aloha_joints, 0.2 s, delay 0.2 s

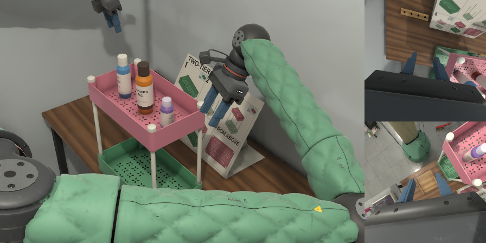R joints 79 39 -74 110 112 -99 -85, 633 -69 1182, -43 16 -89, 35 94 0, 51. L joints 74 76 -68 109 82 -85 29, 732 525 1173, 22 -1 -98, -5 -100 0, 40. Torso joints 808. Base. Camera -27 -769 1879, 51 62 -60, 78 -63 0
[1.288, 1.319, -1.192, 1.898, 1.424, -1.492, 0.507, 0.37, 1.371, 0.677, -1.294, 1.926, 1.957, -1.736, -1.481, 0.46, 0.808, 0.000, 0.000, 0.000]

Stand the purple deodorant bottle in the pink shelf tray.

done
